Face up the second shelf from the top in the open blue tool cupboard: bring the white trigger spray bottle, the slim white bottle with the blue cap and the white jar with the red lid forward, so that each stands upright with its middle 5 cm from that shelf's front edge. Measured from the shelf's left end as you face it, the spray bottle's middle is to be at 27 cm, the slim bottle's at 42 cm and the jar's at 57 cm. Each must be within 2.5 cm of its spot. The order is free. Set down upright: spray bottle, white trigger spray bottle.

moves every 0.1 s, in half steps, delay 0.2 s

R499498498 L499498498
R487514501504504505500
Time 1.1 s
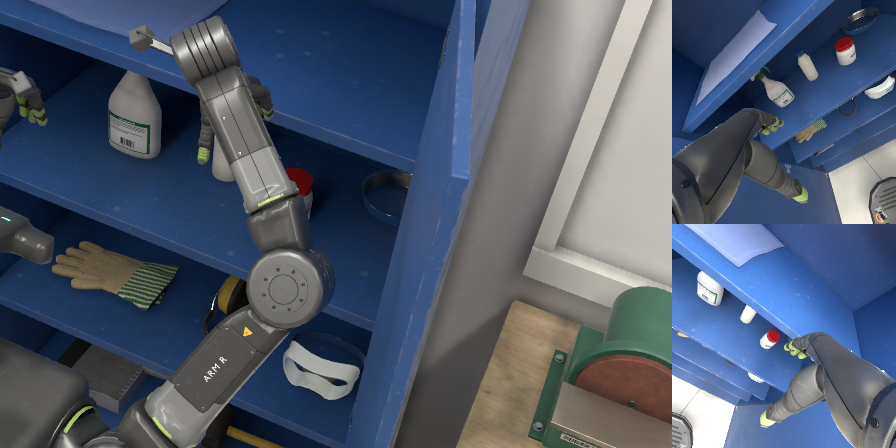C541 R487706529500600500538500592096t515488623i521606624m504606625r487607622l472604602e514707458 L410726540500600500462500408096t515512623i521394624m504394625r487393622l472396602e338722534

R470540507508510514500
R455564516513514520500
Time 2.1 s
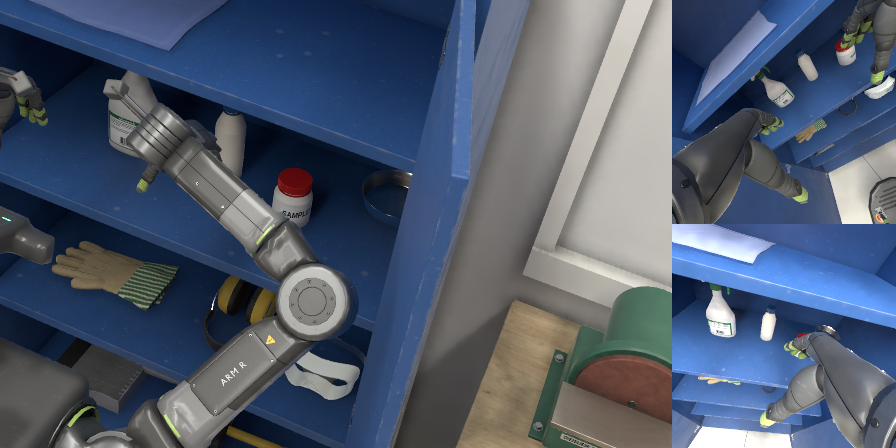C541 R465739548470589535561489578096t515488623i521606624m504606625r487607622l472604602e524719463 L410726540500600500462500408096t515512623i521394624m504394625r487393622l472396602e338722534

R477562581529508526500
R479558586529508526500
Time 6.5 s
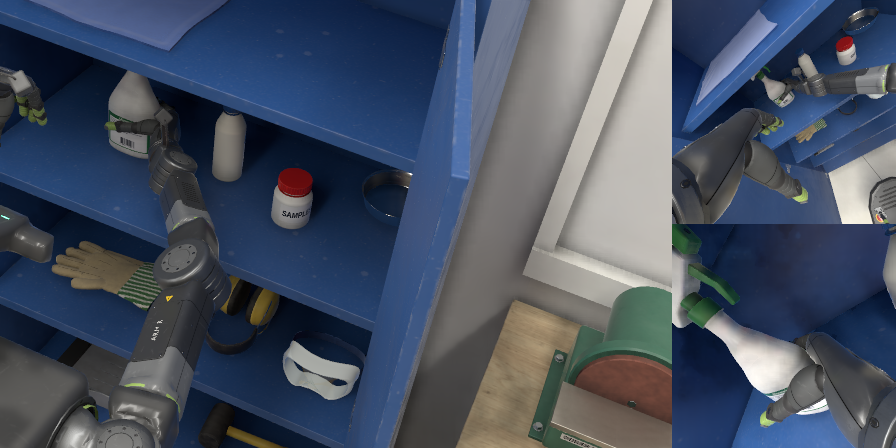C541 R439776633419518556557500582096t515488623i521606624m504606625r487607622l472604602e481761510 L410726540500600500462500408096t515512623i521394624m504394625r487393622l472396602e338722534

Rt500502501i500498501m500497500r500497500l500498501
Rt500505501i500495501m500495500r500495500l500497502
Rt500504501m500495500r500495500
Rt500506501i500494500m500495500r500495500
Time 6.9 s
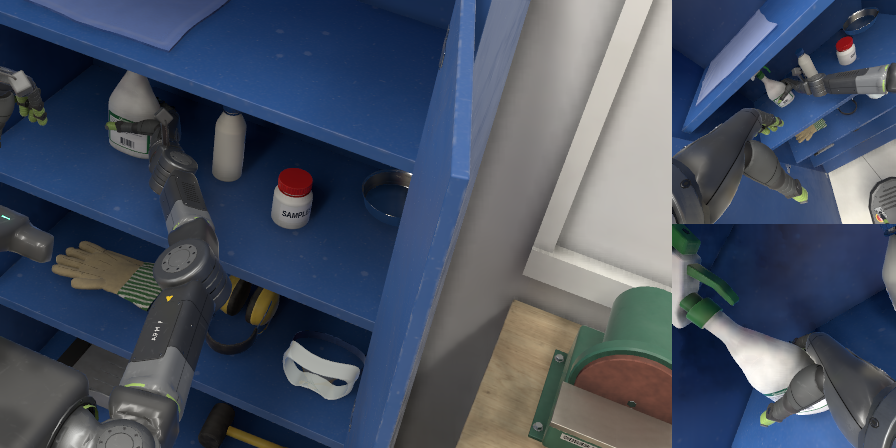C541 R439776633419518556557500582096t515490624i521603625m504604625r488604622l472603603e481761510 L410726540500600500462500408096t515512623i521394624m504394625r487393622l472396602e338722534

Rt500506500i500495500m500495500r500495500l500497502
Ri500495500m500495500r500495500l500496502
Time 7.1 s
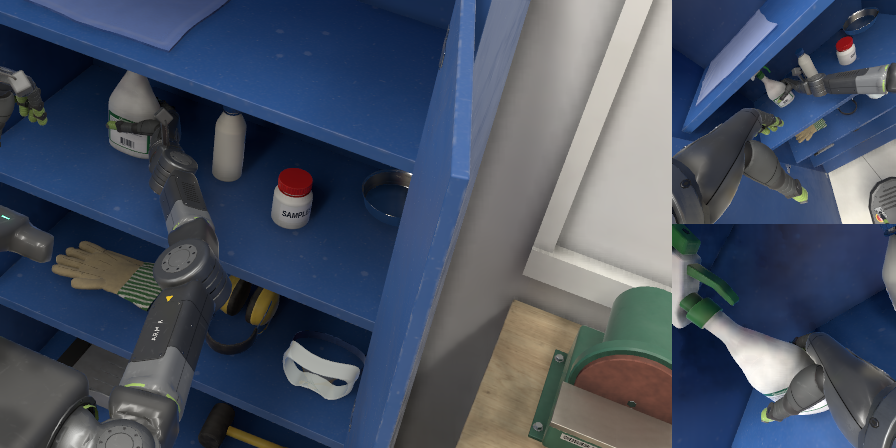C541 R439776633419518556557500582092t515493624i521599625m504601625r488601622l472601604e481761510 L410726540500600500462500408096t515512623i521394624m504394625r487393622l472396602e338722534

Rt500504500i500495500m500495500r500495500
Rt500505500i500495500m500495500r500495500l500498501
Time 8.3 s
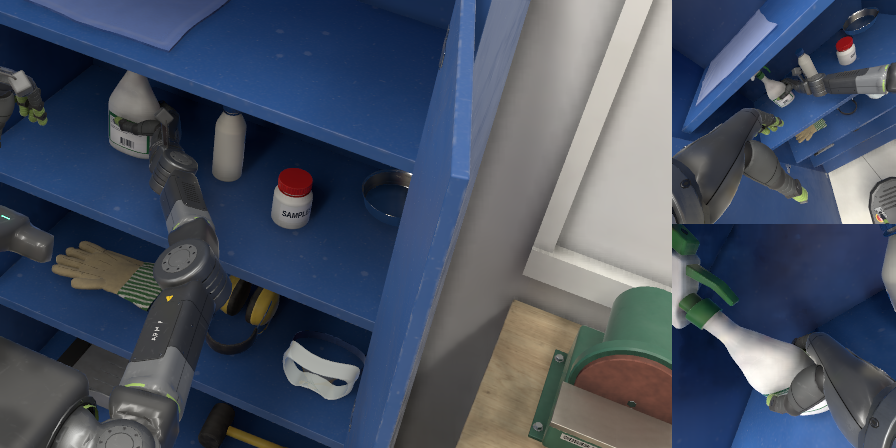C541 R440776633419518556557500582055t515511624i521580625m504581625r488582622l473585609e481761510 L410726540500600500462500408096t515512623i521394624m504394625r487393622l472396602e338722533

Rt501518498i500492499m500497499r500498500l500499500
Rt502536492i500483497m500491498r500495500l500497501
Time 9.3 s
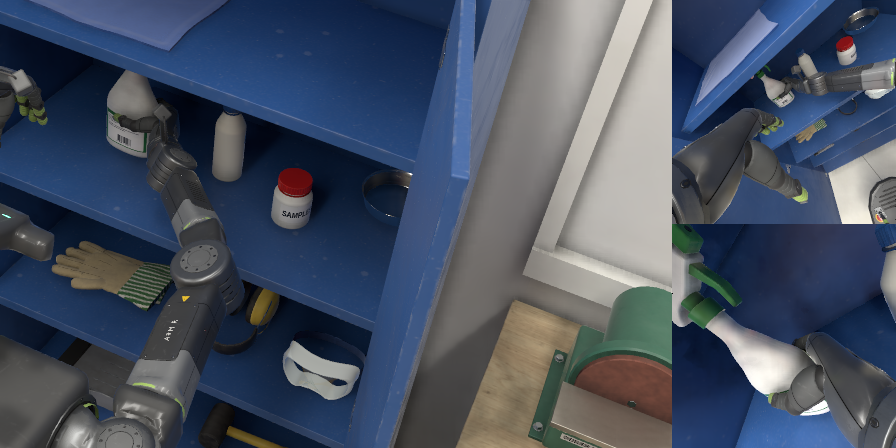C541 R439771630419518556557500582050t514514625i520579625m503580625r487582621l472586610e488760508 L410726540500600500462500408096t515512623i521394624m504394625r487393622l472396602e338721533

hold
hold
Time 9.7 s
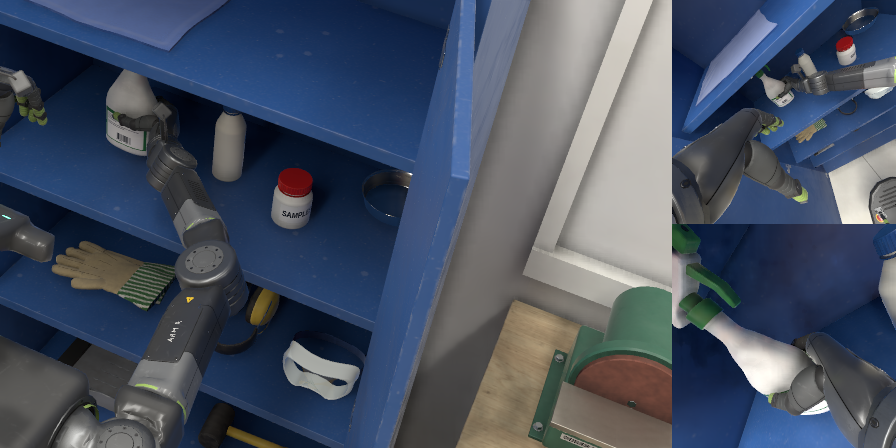C541 R439771630419518556557500582050t514514625i521578625m503580625r487582621l472586610e488760508 L410726540500600500462500408096t515512623i521394624m504394625r487393622l472396602e338721533

R496494438e565544479
R491490427499500498500t507547483i499474494l500499500
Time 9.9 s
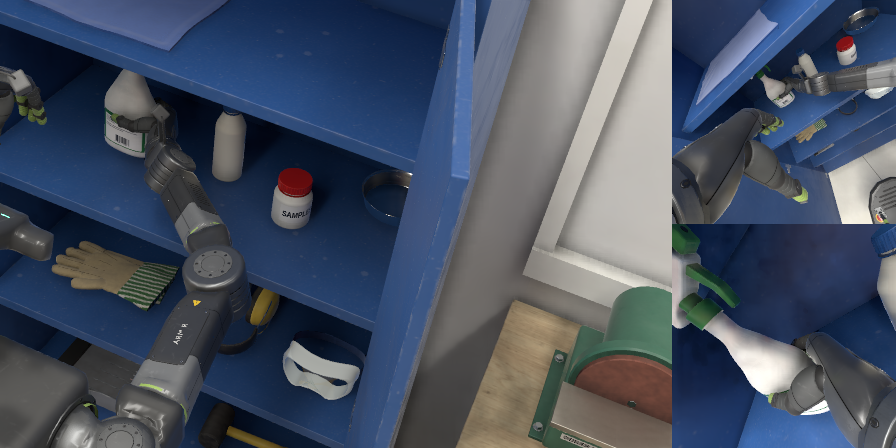C541 R438771625419518556557501582050t514514625i521578625m503580625r487582621l472586610e494765507 L410726540500600500462500408096t515512623i521394624m504394625r487393622l472396602e338721533

R488490420
R485492417
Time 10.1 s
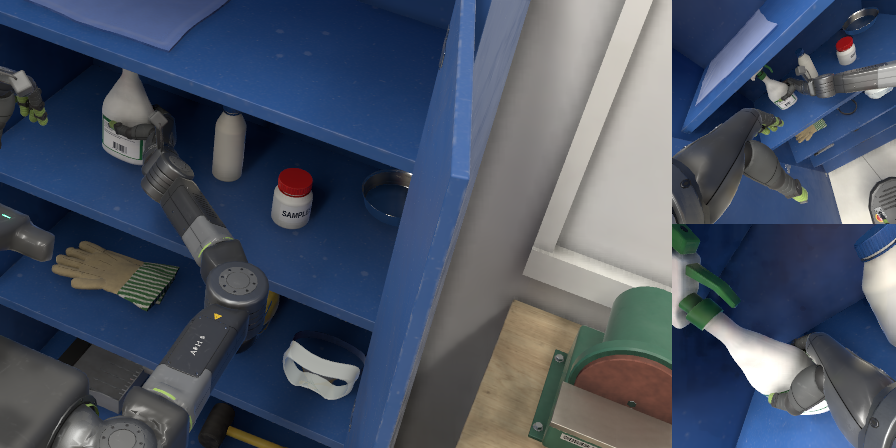C541 R438771617420519557558501581050t514514625i520579625m503580625r487582621l472586610e502769504 L410726540500600500462500408096t515512623i521394624m504394625r487393622l472396602e338721533

R485496419500498500500
R488498429
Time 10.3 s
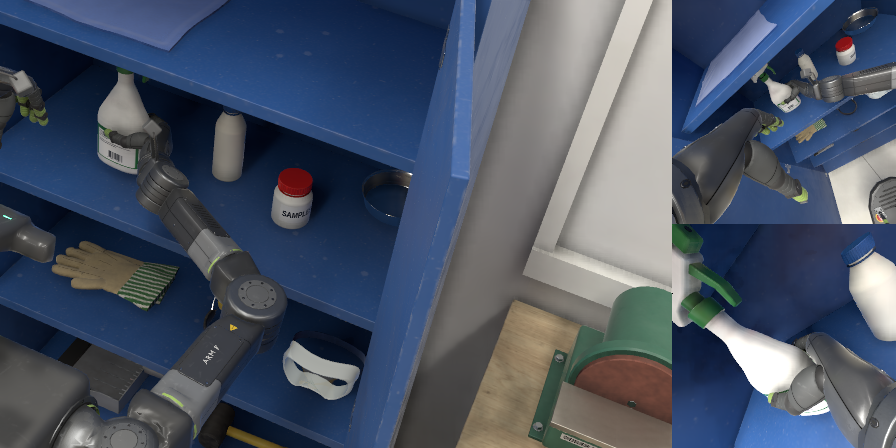C541 R436771609420519557558501581050t515514625i520579625m503580625r487581621l472585610e508771501 L410726540500600500462500408096t515512623i521394624m504394625r487393622l472396602e338722533

R490502439499498498500
R492508449
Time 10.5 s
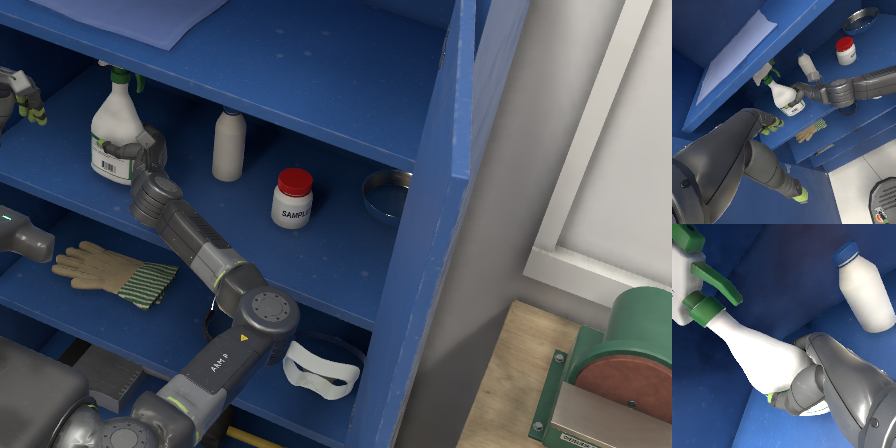C541 R435771602420519557558501581050t515514625i520579625m503580625r487581621l472585610e512774499 L410726540500600500462500408096t515512623i521394624m504394625r487393622l472396602e338722533

R494512463
R496512476
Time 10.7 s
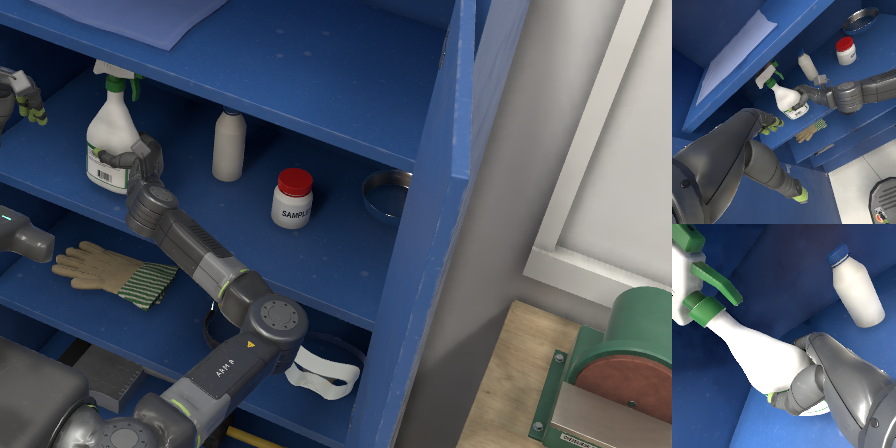C541 R435772598420520557558500582050t515514625i520579625m503580625r487581621l472585610e514775497 L410726540500600500462500408096t515512623i521394624m504394625r487393622l472396602e338722533

R496510486
R499508492e500500500
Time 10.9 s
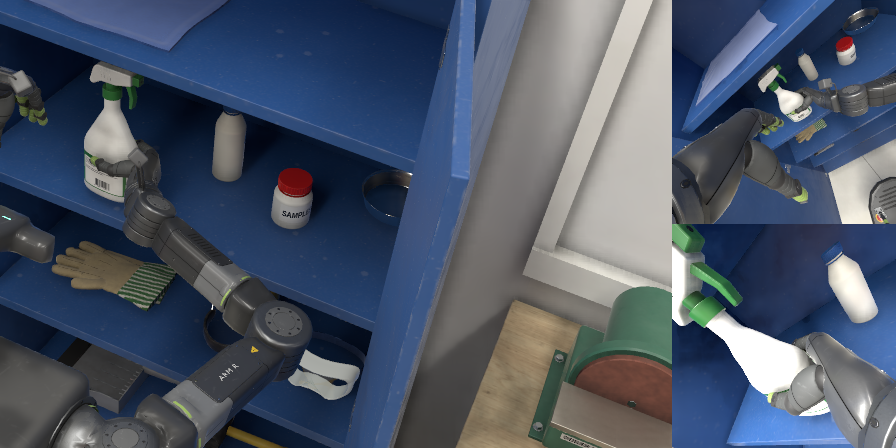C541 R435774596420520556558500582050t515514625i520579625m503580625r487581621l472585610e515777496 L410726540500600500462500408096t515512623i521394624m504394625r487393622l472396602e338722533

R500502496
hold
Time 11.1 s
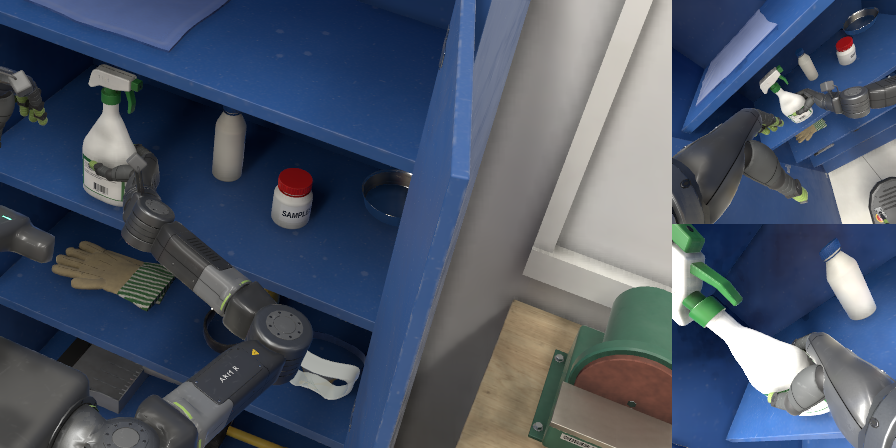C541 R434775596420520556558500582050t515514625i520579625m503580625r487581621l472585610e515778496 L410726540500600500462500408096t515512623i521394624m504394625r487393622l472396602e338722533

hold
R500500496t502525495i500486498m501492499r500497500
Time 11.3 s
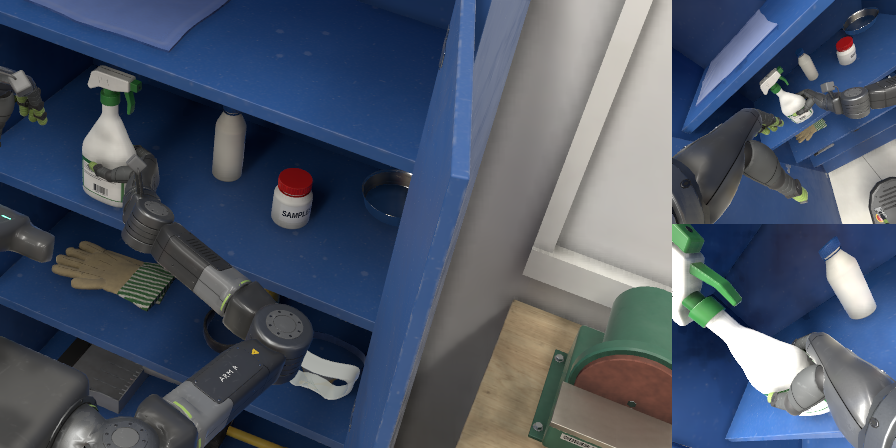C541 R434775596420520556557500582050t515514625i520579625m503580625r487581621l472585610e515778496 L410726540500600500462500408096t515512623i521394624m504394625r487393622l472396602e338722534

R501502497t499500500i499500500m500499500r499500500
Rt500499500i500501500m500501500r500501500l500501500
R501502497498500501500t500499500i500502500m500502500r500502500l500502500
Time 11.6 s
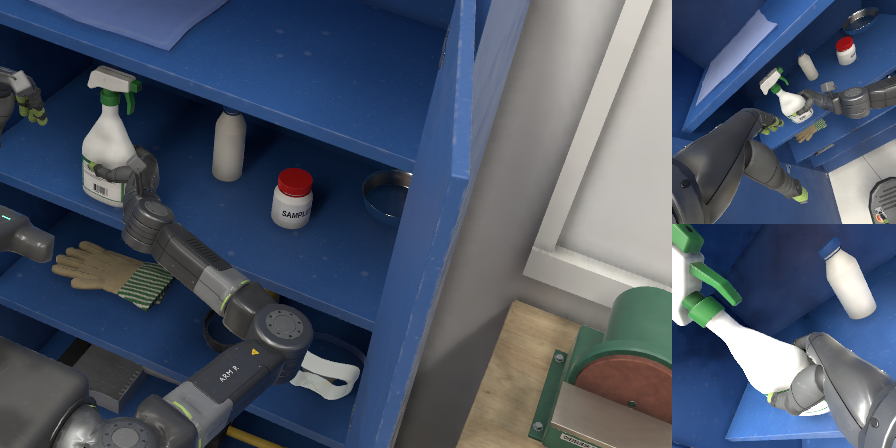C541 R434775596420520556557500582051t515513625i520579625m503580625r487582621l472585610e515778496 L410726540500600500462500408096t515512623i521394624m504394625r487393622l472396602e338722534

Rt501500500i500502500m500503500r500503500
R501500497t500499500i500503500m500503500r500503500
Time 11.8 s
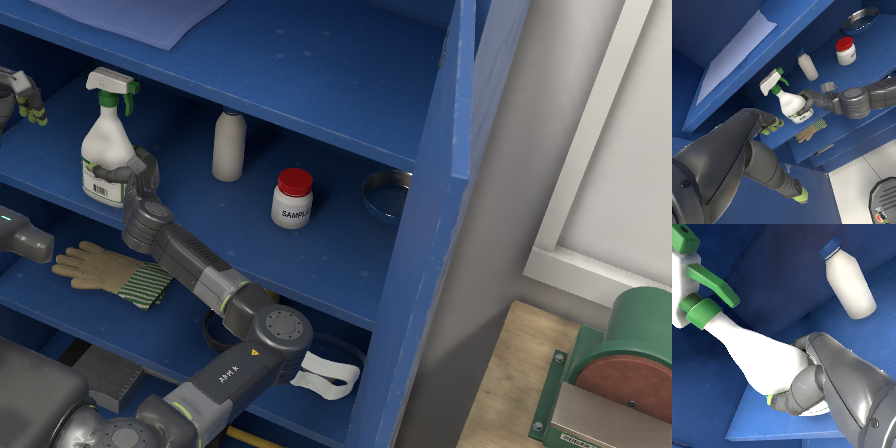C541 R434775596420520556557500582055t515511625i520580625m503582625r487583621l472587610e515778496 L410726540500600500462500408096t515512623i521394624m504394625r487393622l472396602e338722534

Rt500492499i500508500m500508500r500508500l500507498
R505496496499500498500t500487499i501513500m500512500r501512500l500512495
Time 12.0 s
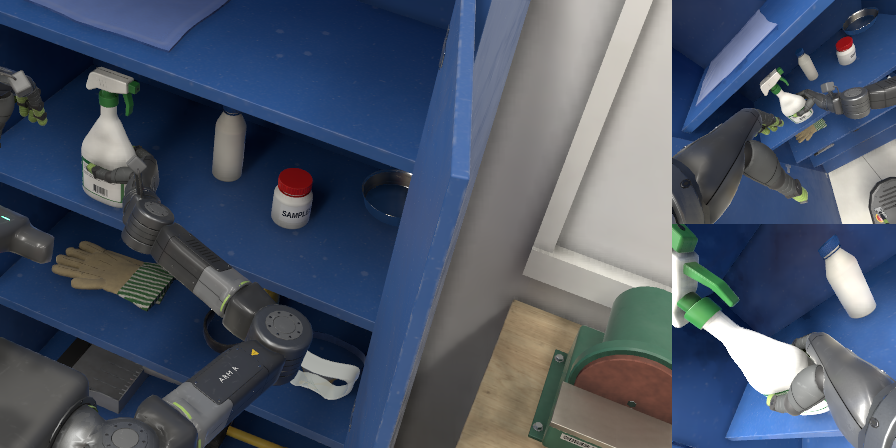C541 R434776596420520556557501582057t515510625i520581625m503583625r487584621l472587610e515778496 L410726540500600500462500408096t515512623i521394624m504394625r487393622l472396602e338722534

R519494485495506494500t500486500i501514501m500516500r501515500l500514494
R538494472489514490500t500487500i501513500m501516500r501514500l500511495
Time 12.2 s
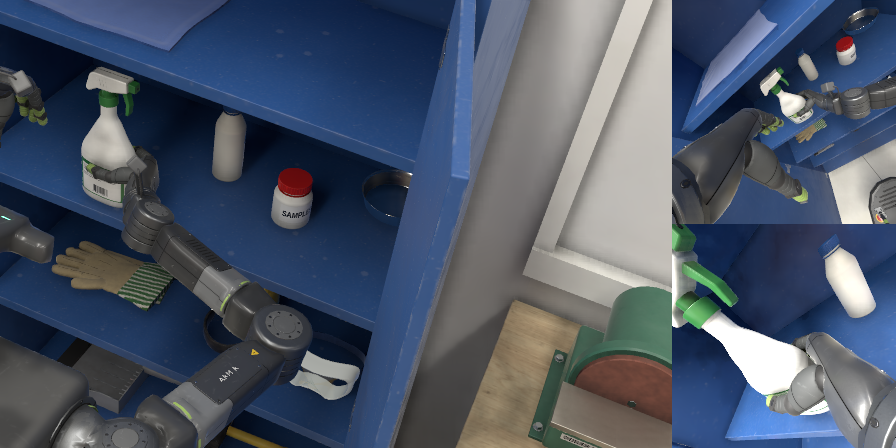C541 R434776596420521556557501582071t515504624i520589625m503590626r487591622l472594608e515777496 L410726540500600500462500408096t515512623i521394624m504394625r487393622l472396602e338722534

R558492454489518490500t500489499i501508499r500510500
R571490439491522489500i500506498
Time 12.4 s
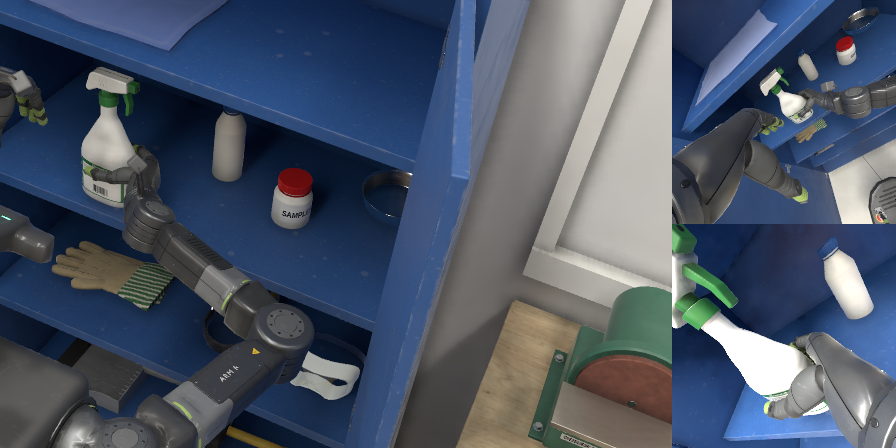C541 R437776594422524558560501580087t515496624i520597626m503598626r488599622l472601604e518774494 L410726540500600500462500408096t515512623i521394624m504394625r487393622l472396602e338722534

R580488429493530490500i500504499e548476456
R579484427499536492500e541478460
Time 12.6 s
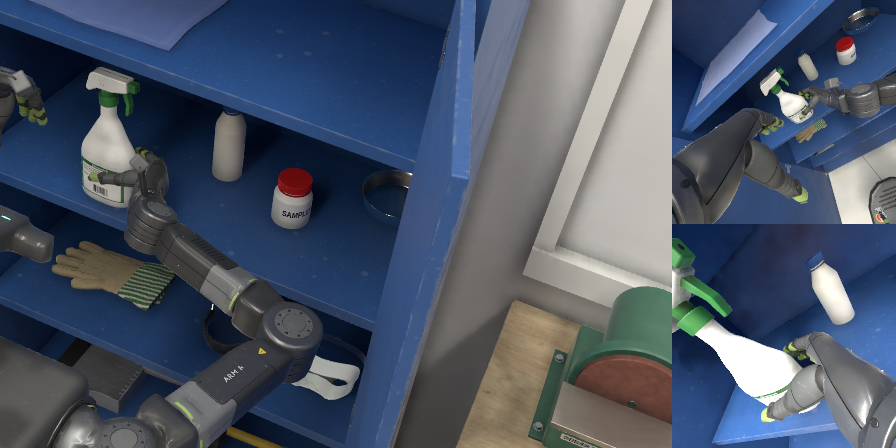C541 R444775589427529562566502575096t515489623i521602625m504605626r488606622l472603603e523772490 L410726540500600500462500408096t515512623i521394624m504394625r487393622l472396602e338722534

R571486448502538495500
R564490478505536496500
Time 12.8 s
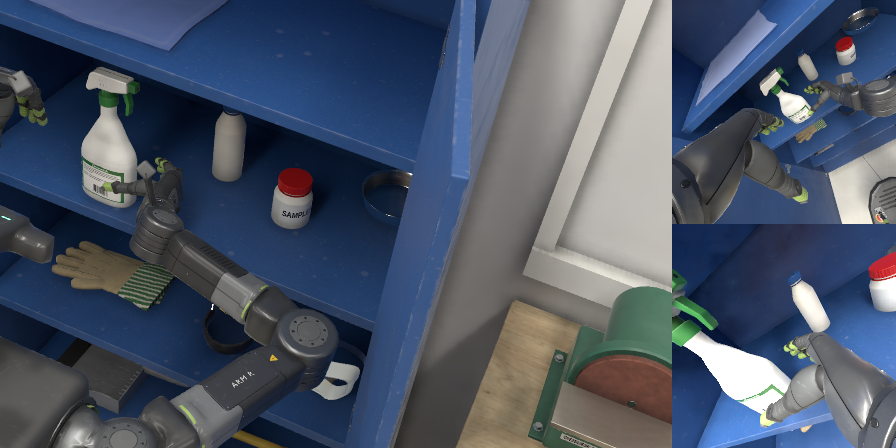C541 R453774582437533570574501567096t515488623i521606624m504606626r487607622l472603603e528770486 L410726540500600500462500408096t515512623i521394624m504394625r487393622l472396602e338722534

R560494512508534499500e495494504
R559500539512534501500e489444509
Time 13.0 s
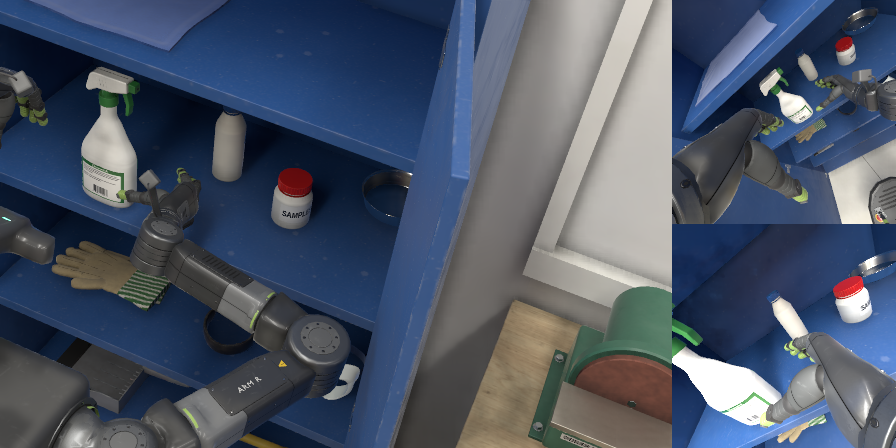C541 R460773578447533578583499556096t515487623i521606624m504606626r487607622l472603603e529769484 L410726540500600500462500408096t515512623i521394624m504394625r487393622l472396602e338722534

R559502563516530506500e472394517
R559500577519524507500e452386526
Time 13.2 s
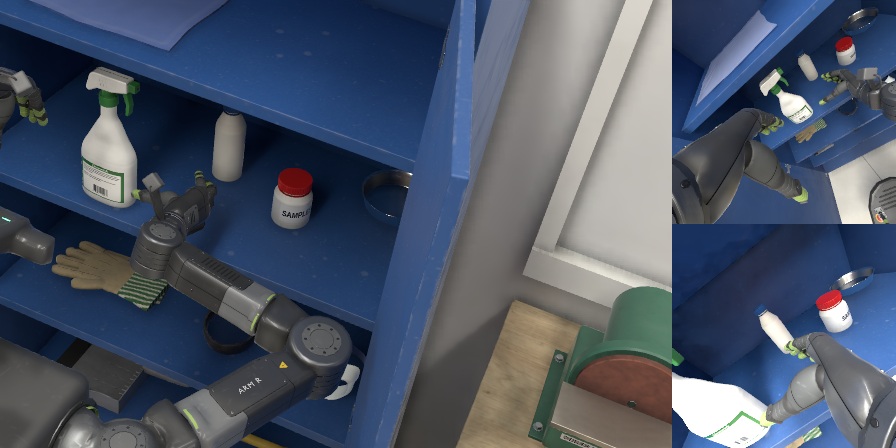C541 R467773580457531585589497546096t515487623i521606624m504606626r487607622l472603603e528765485 L410726540500600500462500408096t515512623i521394624m504394625r487393622l472396602e338721534

R549506575516518510500e441406529
R537500562516510510500e438424528
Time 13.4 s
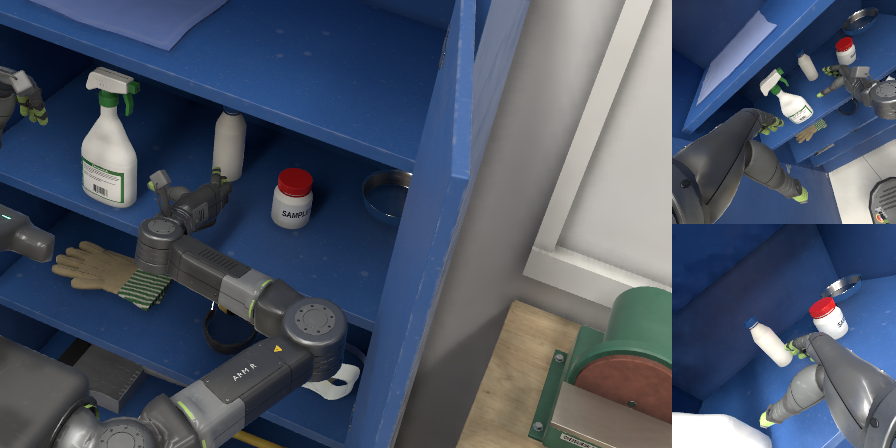C541 R474773588466524591593497536096t515487623i521606624m504606626r487607622l472603603e524753488 L410726540500600500462500408096t515512623i521394624m504394625r487393622l472396602e338722534

R523500536510504508500e459454516 L500498496
hold
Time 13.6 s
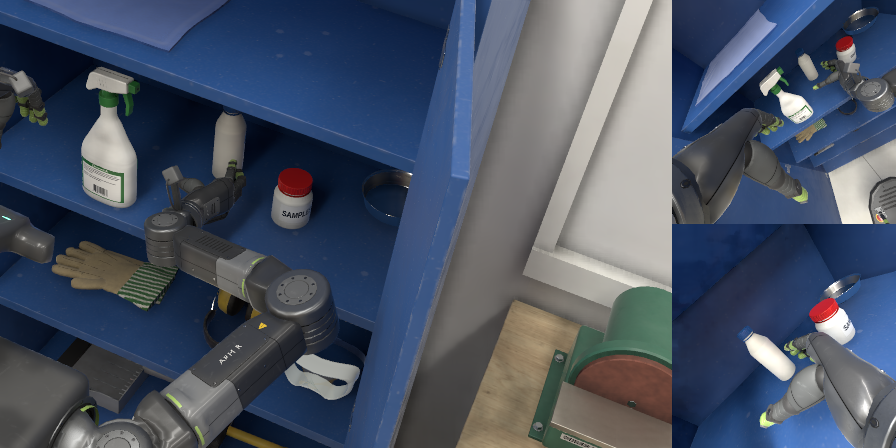C541 R479773596470517594595498531096t515487623i521606624m504606626r487607622l472603603e517745490 L410726540500600500462500408096t515512623i521394624m504394625r487393622l472396602e338722534

hold
hold
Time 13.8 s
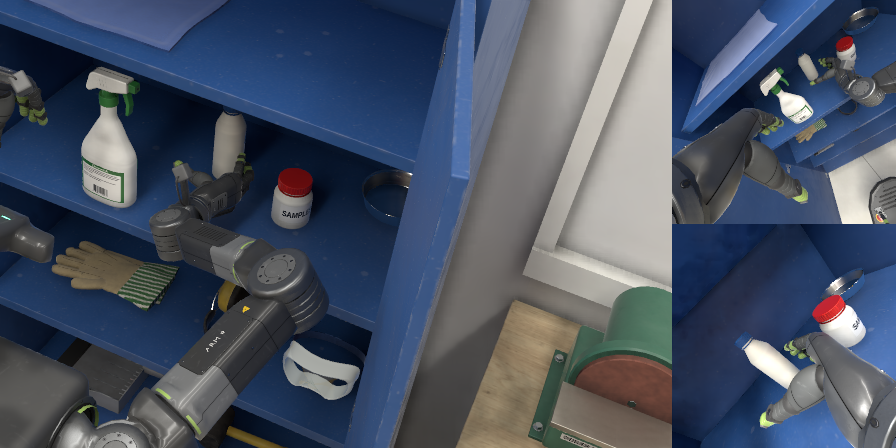C541 R481773600470513595595499530096t515487623i521606624m504606626r487607622l472603603e516742491 L410726540500600500462500408096t515512623i521394624m504394625r487393622l472396602e338722534

hold
hold
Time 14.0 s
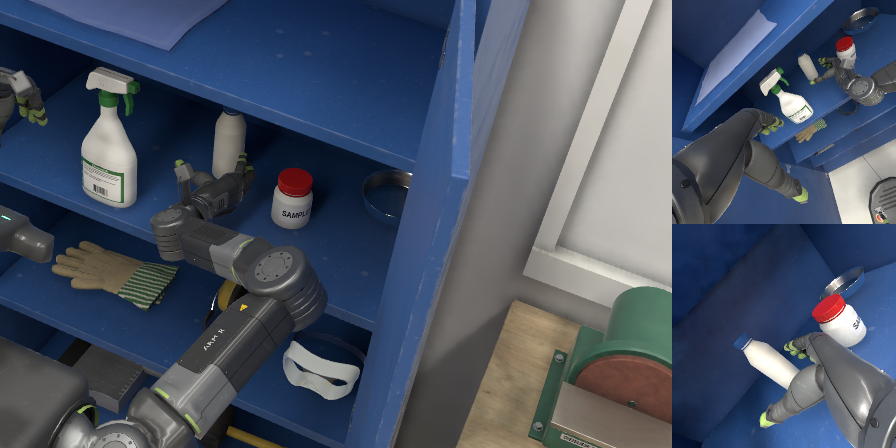C541 R481773599470513595595500530096t515487623i521606624m504606626r487607622l472603603e516742491 L410726540500600500462500408096t515512623i521394624m504394625r487393622l472396602e338722534

hold
R498498501
hold
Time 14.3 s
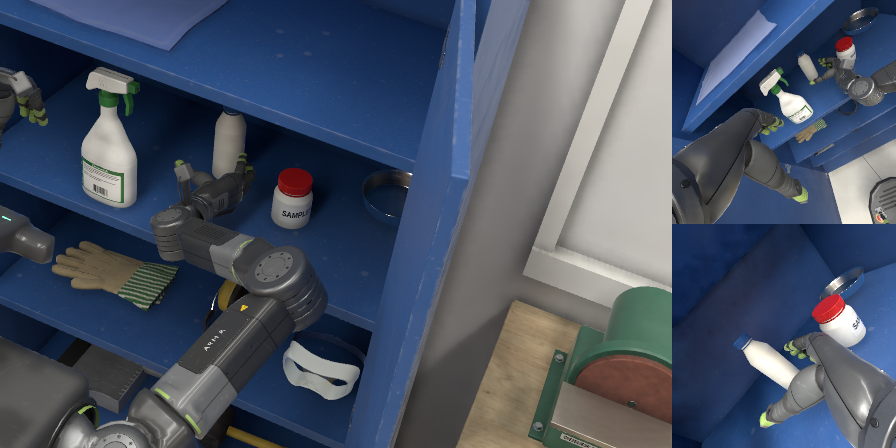C541 R480773600470514595595500530096t515487623i521606624m504606626r487607622l472603603e515742491 L410726540500600500462500408096t515512623i521394624m504394625r487393622l472396602e338722534

hold
hold
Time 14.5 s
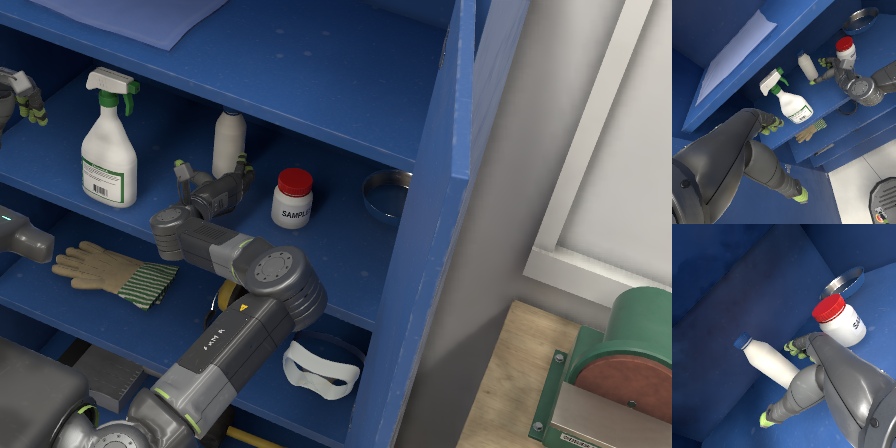C541 R480773600470514595595500530096t515487623i521606624m504606626r487607622l472603603e515742491 L410726540500600500462500408096t515512623i521394624m504394625r487393622l472396602e338722534

R511500519500506500500t500507502i500496502m500495500r500495500l500497502
R520500544500512500500
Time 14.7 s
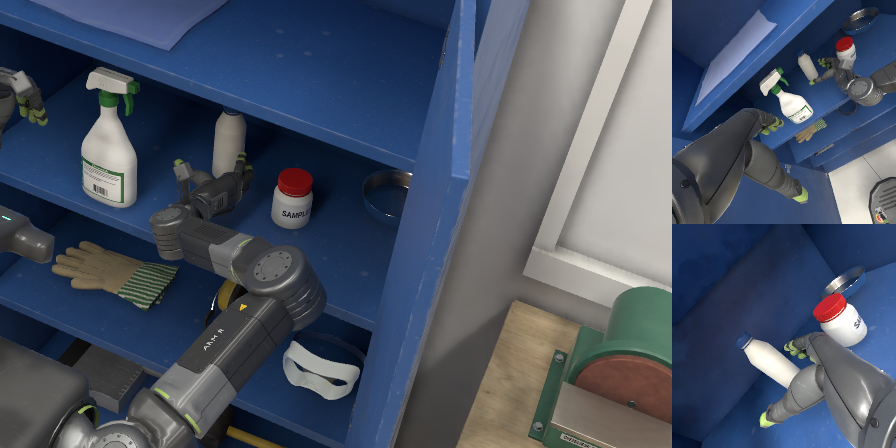C541 R480773600470514595595500530096t515487623i521606624m504606626r487607622l472603603e515742491 L410726540500600500462500408096t515512623i521394624m504394625r487393622l472396602e338722534

R522502558503516501500i500495501r500495500
R521500561503516501500t500505501i501500500m500501500
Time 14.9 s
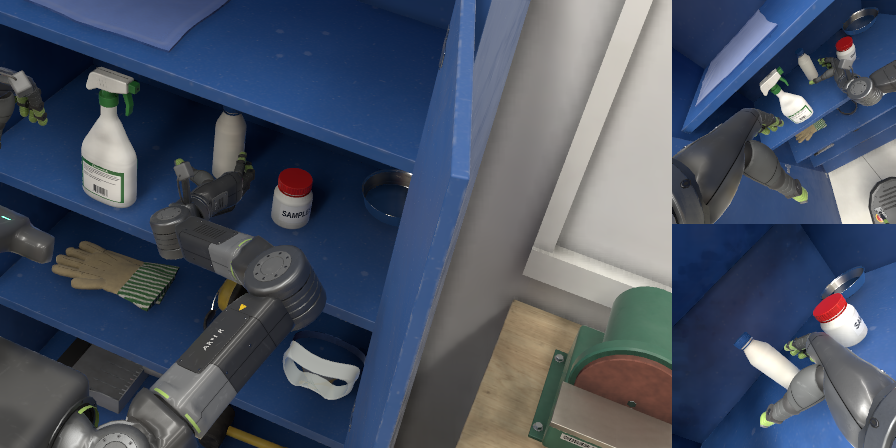C541 R482774605474514596597500526095t515492624i521602626m504602626r488602622l472601604e512744494 L410726540500600500462500408096t515512623i521394624m504394625r487393622l472396602e338722534

R514500555500514500500t500514502i500497501m500498500
R508498547500512500500t500500499i500502499r500499500
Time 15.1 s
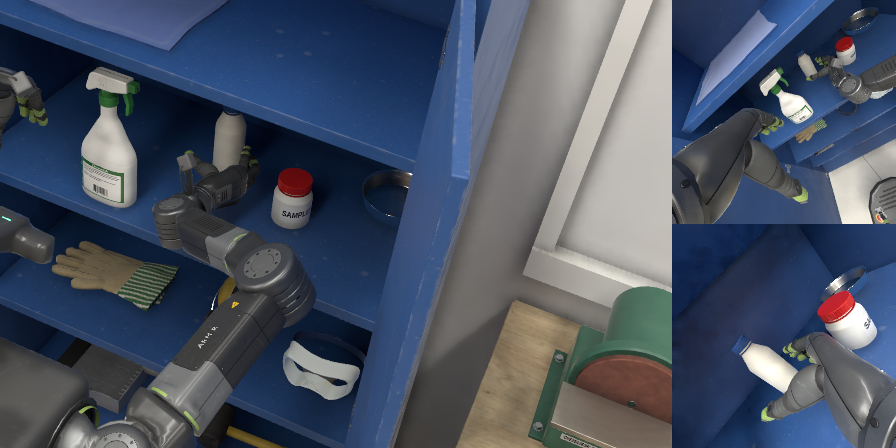C541 R485774612480513597598500520090t515495625i521598627m504601626r488601622l472600605e508747498 L410726540500600500462500408096t515512623i521394624m504394625r487393622l472396602e338722534

R505498535502510499500t500505501i500501500m500497500
R503498525503506501500t500492499i500505499m500499500
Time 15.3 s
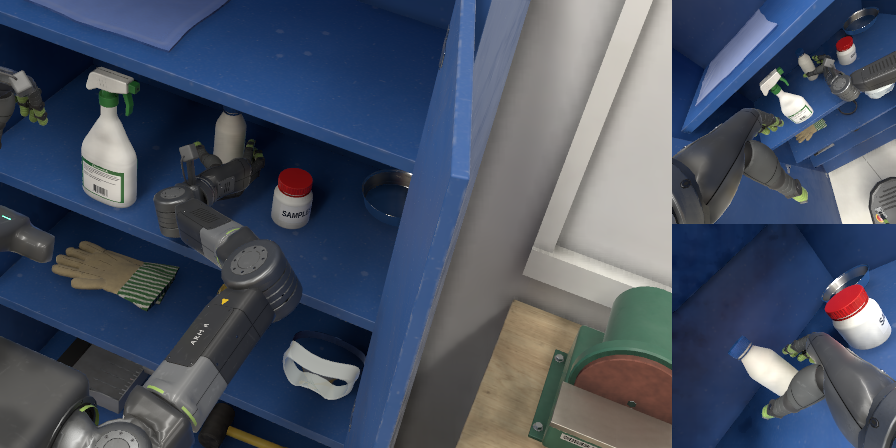C541 R486774616483513598599500517083t515502626i521597627m504601626r488600622l472600605e503749501 L410726540500600500462500408096t515512623i521394624m504394625r487393622l472396602e338722534

R501498513t500495499i500503498
R501498502500502500500i500501499
